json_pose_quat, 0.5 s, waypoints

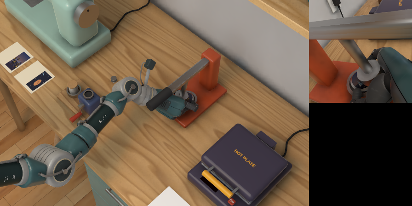R 802 -241 35, 78 4 -63, 5 -100 0, 24, tips 17 20 107, 17 73 108, 6 44 66, -10 42 59, -22 41 53. Camera 99 -852 1378, 38 41 -83, 72 -70 -2
{"arm": {"position": [0.802, -0.241, 0.035], "rotation": [0.009, -0.901, -0.022, -0.433], "gripper": 0.024, "thumb": [0.017, 0.020, 0.107], "index": [0.017, 0.073, 0.108], "middle": [0.006, 0.044, 0.066], "ring": [-0.010, 0.042, 0.059], "little": [-0.022, 0.041, 0.053]}}

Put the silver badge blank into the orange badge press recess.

{"arm": {"rotation": [0.009, -0.906, -0.022, -0.423], "gripper": 0.026, "thumb": [0.017, 0.018, 0.107], "index": [0.016, 0.075, 0.108], "middle": [0.006, 0.044, 0.065], "ring": [-0.010, 0.041, 0.059], "little": [-0.022, 0.041, 0.052]}}
